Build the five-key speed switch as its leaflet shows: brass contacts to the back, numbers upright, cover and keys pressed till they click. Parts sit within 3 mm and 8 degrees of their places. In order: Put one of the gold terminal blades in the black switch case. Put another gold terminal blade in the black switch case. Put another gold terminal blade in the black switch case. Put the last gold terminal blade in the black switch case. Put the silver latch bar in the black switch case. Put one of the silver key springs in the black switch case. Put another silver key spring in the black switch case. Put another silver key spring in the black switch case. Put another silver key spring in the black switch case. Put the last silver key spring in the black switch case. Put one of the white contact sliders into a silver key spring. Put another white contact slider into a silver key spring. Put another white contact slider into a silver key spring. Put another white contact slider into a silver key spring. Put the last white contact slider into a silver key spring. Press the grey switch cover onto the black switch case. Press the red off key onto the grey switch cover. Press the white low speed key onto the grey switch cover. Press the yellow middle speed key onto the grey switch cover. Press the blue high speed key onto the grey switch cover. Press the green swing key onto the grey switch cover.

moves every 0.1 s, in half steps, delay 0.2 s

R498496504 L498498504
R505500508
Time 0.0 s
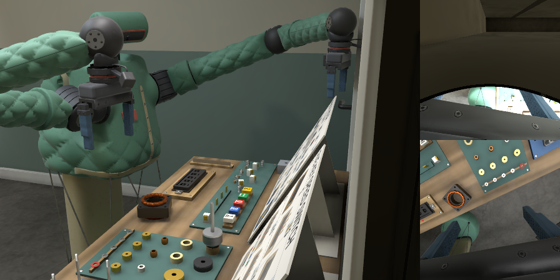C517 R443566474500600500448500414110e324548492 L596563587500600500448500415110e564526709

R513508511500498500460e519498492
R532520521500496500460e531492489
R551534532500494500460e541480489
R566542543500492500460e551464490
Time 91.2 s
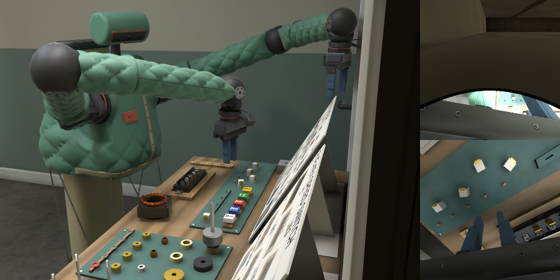C517 R514610562500600500438499421025e410527492 L596563587500600500448500415110e564526708

R543518505500514498500
R520518502
R504510502
hold
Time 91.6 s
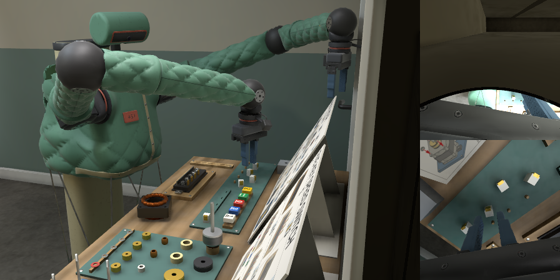C517 R526613563500600500427500432025e422527497 L596563587500600500448500415110e564526709

R498498502500500500500
hold
hold
R498506500
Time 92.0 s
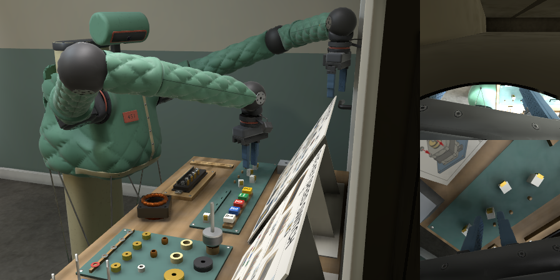C517 R527614563500600500427500431025e424527497 L596563587500600500448500414110e564526709

R496514500
R496520500
R498520500
R498514500
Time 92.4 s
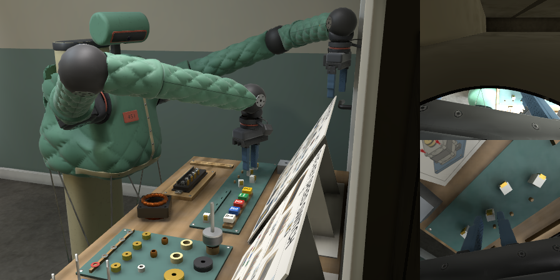C517 R527616563500600500427500431025e424528497 L596563587500600500448500414110e564526709

hold
hold
R498496502500500500485
hold
hold
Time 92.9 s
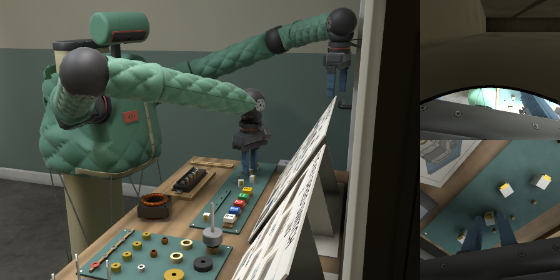C517 R527619563500600500427500431025e424530496 L596563587500600500448500415110e564526709

hold
hold
hold
R498498500500500500496
R498498500500500500505
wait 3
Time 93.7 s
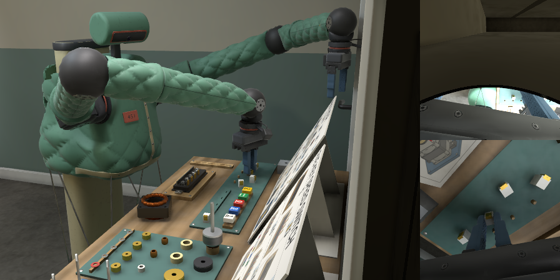C517 R527619563500600500427500431015e424530496 L596563587500600500448500415110e564526709

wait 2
R500484502
R498470502e504490506
R492450499498498498500
R481442493496492498500
R458450479494486498500
R435470465494480497500e438502477
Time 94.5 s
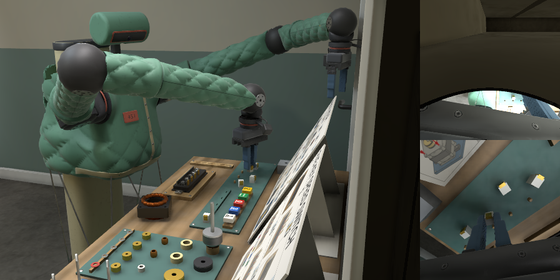C517 R527615563500600500427500431015e423527497 L596563587500600500448500415110e564526709

R416488453492476497500e417510469
R405494448490474497500e407516467
R403498448490474499500e405524470
R401496448490474499500e397528472
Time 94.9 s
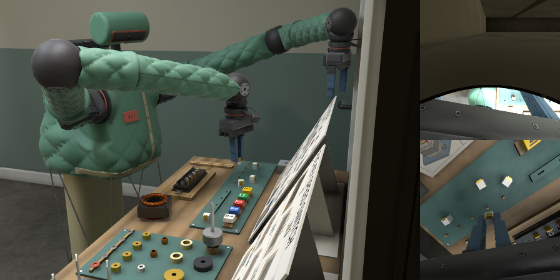C517 R517607558503600496436499423015e408526492 L596563587500600500448500415110e564526709

R403498448488474499500e398532476
R403498448488474499500e396536480
R410502451488474501500e400540484
R420506458490478501500e413542489
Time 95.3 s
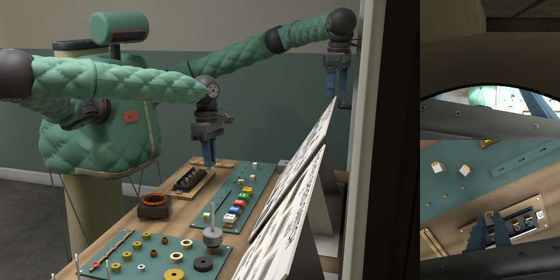C517 R494607545507599488454493412015e384531487 L596563587500600500448500414110e564526709

R446514472492486501500e445534492
R473518488
R490514499
hold
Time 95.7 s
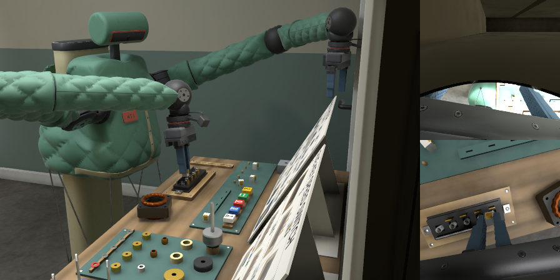C517 R478609536509598483468487406015e364539484 L596562587500600500448500414110e564526709

hold
hold
R498498502
R500500502
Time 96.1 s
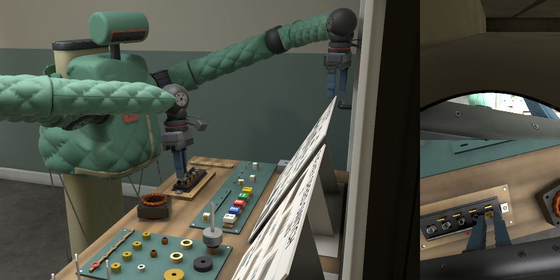C517 R476611535509598482468486406015e362540484 L596563587500600500448500414110e564526709

R500502502
hold
R502500500
R504498496502500502500
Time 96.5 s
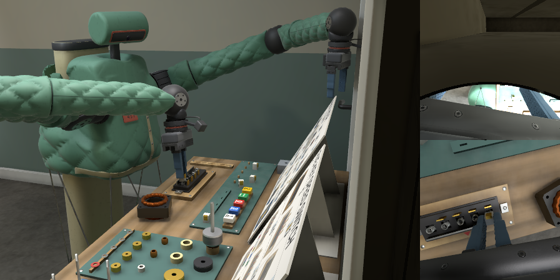C517 R476612535509598482468486406015e362540484 L596563587500600500448500415110e564526709

R503498494510500505500
R502500496519500509500
R500504500515500507500
R498504502
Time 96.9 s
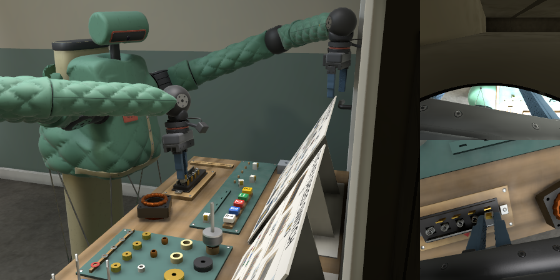C517 R477612534508598484468487406015e362541484 L596563587500600500448500415110e564526709

hold
hold
hold
R498500502
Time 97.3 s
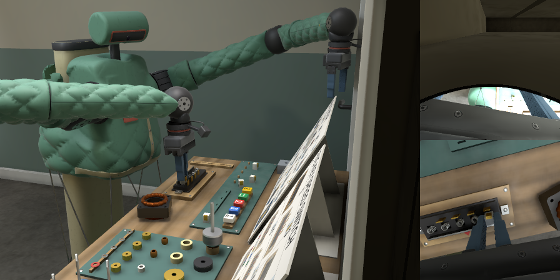C517 R477613534504600493468494405015e362542483 L596563587500600500448500415110e564526709

hold
R498502502
R500504502
R500504502
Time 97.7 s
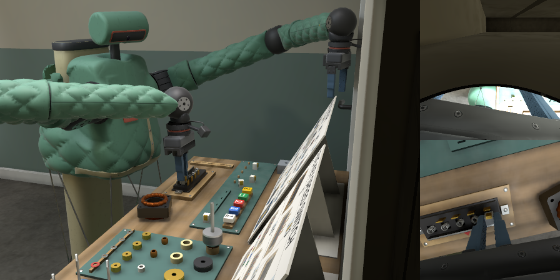C517 R477613534504600493468494405015e362542483 L596563587500600500448500415110e564526708

R500504502
R496502504
R497502506500500502500
R497502506508500505500
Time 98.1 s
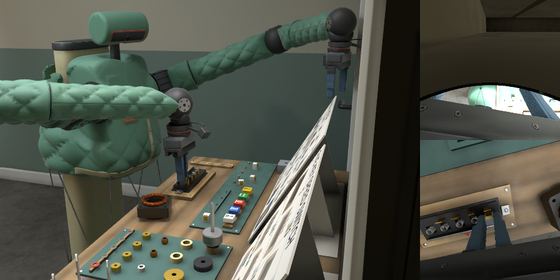C517 R477613534504600493469494405015e362543483 L596563587500600500448500415110e564526708

R498504504515500509500e516502499
R500504500512500505500
hold
R498496504
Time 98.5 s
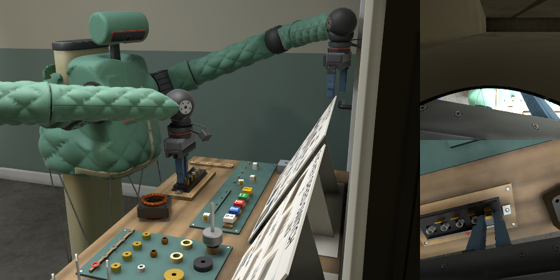C517 R477615535501600498469498405015e363543483 L596563587500600500448500414110e564526709

hold
hold
hold
R500498502
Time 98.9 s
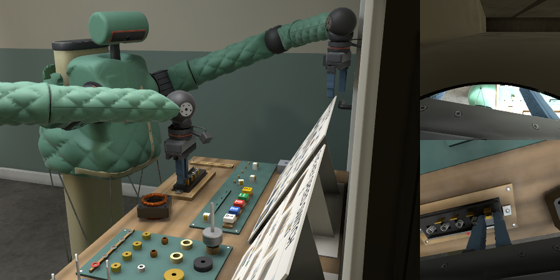C517 R477615534500600500469500405015e362543483 L596563587500600500448500415110e564526709

R500500502500500502510
R498500502500500502503
R498498502500500500500
hold
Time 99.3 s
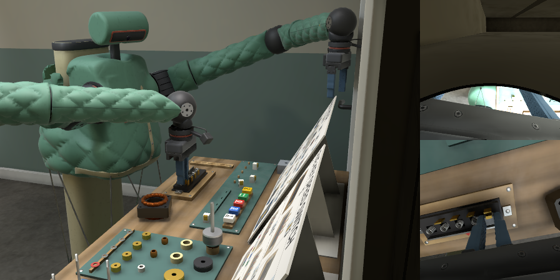C517 R477615534500600500469500405016e363543483 L596563587500600500448500415110e564526709

hold
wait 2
R500486502
R502476502500502500508
R510470505500510500500
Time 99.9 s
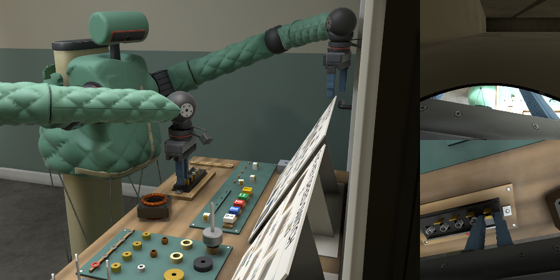C517 R477615534500600500469500405018e363543483 L596563587500600500448500415110e564526709

R523474508500520500500
R545482510500536500500e559468505
R563488513498552500500
R573494514498562500500
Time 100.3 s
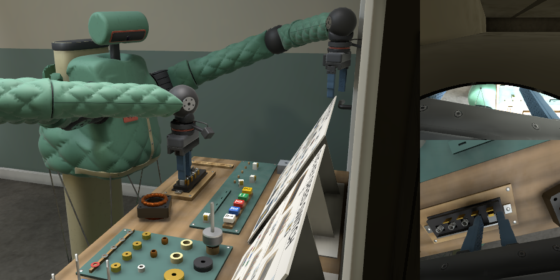C517 R479611535500600501462500408026e365541483 L596563587500600500448500414110e564526709

R576496516500564500500e591470513
R575498514500566498500e588470515
R578496516500566498500e590474517
R578496516500566498500e592476521
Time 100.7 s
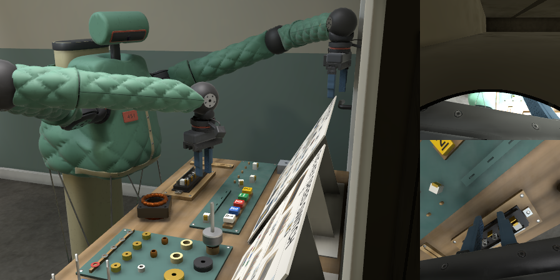C517 R494610537499600500428499431026e380533485 L596563587500600500448500415110e564526709

R576498516500564500500e590478523
R567502515500558500500e582484521
R557510513500548498500
R537516509498528498500
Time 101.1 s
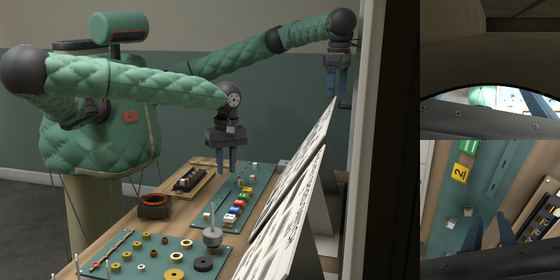C517 R510610540499600500404500471026e397527489 L596563587500600500448500415110e564526709

R516518505
R504510504
hold
hold
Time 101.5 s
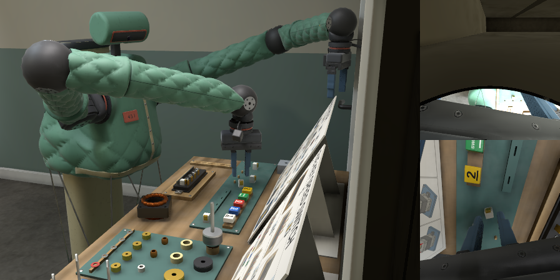C517 R519613541499600500400499494026e406526492 L596563587500600500448500415110e564526709

hold
R500506502500502500500
R500516500
R500520500500502500500
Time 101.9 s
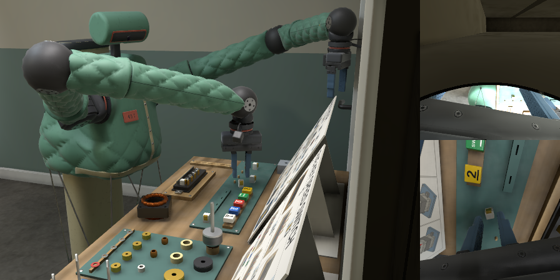C517 R519614541500600500400500493026e407526492 L596563587500600500448500414110e564526709

R500520500
R498512502
R498504502
hold
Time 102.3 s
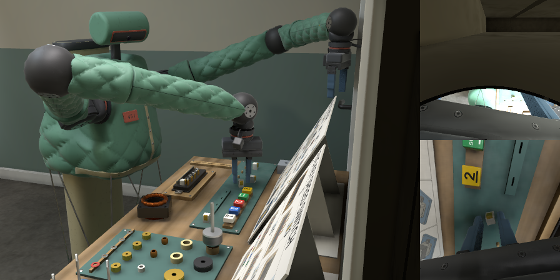C517 R519619541500600500400500495026e407528491 L596563587500600500448500415110e564526709

R498498502500502500484
hold
hold
hold
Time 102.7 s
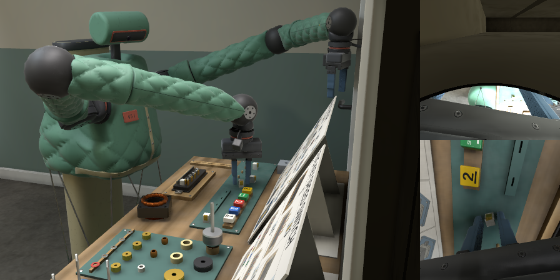C517 R519619541500600500400500496024e408529491 L596563587500600500448500415110e564526709

hold
hold
R500484504
R498472504500498498500e506492505
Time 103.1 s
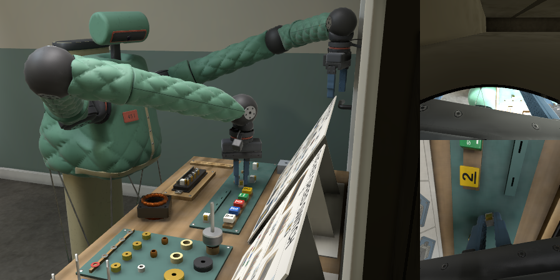C517 R519619541500600500400500496015e407529491 L596563587500600500448500415110e564526709

R496456502500492498500
R490448501498486498500
R476452502496472498500
R458466503492458499500e473498494
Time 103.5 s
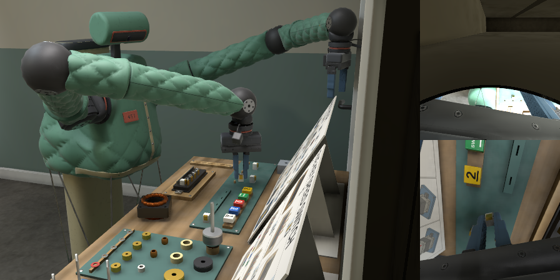C517 R518613541501600500400501492014e406526492 L596563587500600500448500415110e564526709

R444480503490448499500e463504491
R436488503490446499500e457510487
R434496503490446501500e457516485
R432496504490444501500e455516488
